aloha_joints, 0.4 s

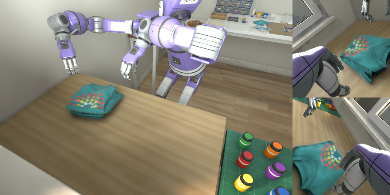R joints 126 64 -71 86 111 -80 -36, 557 -294 959, 0 0 -100, 52 86 0, 44, tips 15 17 124, 21 76 125, 4 76 125, -13 77 122. L joints 151 17 -91 128 75 -90 110, 416 -54 952, 4 -6 -100, -100 5 -4, 44, tips 15 -17 125, 21 -76 125, 4 -76 125, -12 -77 122. Torso joints 278. Base. Camera 897 420 1404, -58 -45 -67, -61 79 -1
[2.631, 0.304, -1.585, 2.229, 1.302, -1.569, 1.916, 0.46, 0.015, -0.017, 0.125, 0.021, -0.076, 0.125, 0.004, -0.076, 0.125, -0.012, -0.077, 0.122, 2.200, 1.121, -1.231, 1.493, 1.930, -1.393, -0.626, 0.46, 0.015, 0.017, 0.124, 0.021, 0.076, 0.125, 0.004, 0.076, 0.125, -0.013, 0.077, 0.122, 0.278, 0.000, 0.000, 0.000]

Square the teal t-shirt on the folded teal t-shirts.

[2.598, 0.406, -1.580, 2.329, 1.230, -1.471, 1.731, 0.46, 0.015, -0.018, 0.124, 0.021, -0.076, 0.125, 0.004, -0.076, 0.126, -0.012, -0.076, 0.122, 2.185, 1.050, -1.228, 1.368, 2.026, -1.529, -0.925, 0.46, 0.015, 0.016, 0.125, 0.021, 0.076, 0.125, 0.004, 0.076, 0.125, -0.012, 0.076, 0.121, 0.278, 0.000, 0.000, 0.000]
